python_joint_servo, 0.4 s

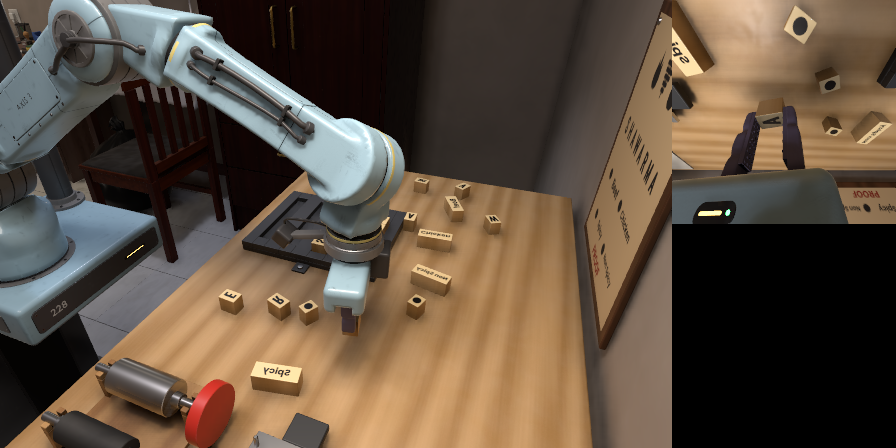R joints -4 51 -8 65 -15 76 -36, 706 3 66, 0 0 -100, -20 98 0, 27. Torso joints 448. Base. Camera 843 -388 449, -32 78 -54, 93 37 -1
arm.servo_j([-0.069, 0.891, -0.132, 1.138, -0.260, 1.324, -0.637])
arm.gripper.move(0.027)
torso.move(0.448)
base.move(0.000, 0.000, 0.000)

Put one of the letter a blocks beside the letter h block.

arm.servo_j([-0.139, 0.749, -0.042, 1.369, -0.339, 1.179, -0.859])
arm.gripper.move(0.019)
